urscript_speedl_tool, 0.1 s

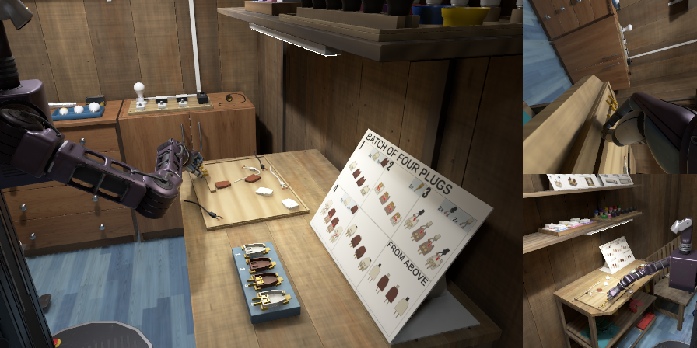R -223 563 1209, 50 83 24, -23 -14 96, 0, tips 12 35 104, 13 47 106, 6 36 62, -8 34 55, -18 33 50. Base. Camera 587, -1 42 91, 100 2 0

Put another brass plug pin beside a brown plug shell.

speedl(in_tool([-0.016, 0.005, -0.025, 0.00, 0.00, 0.00]), a=5)
rq_move(255)
set_thumb([0.010, 0.014, -0.006])
set_index([0.010, -0.016, -0.006])
set_middle([0.000, 0.000, 0.000])
set_ring([-0.010, 0.000, -0.011])
set_little([-0.001, 0.000, -0.011])
set_base([0.000, 0.000, 0.00])
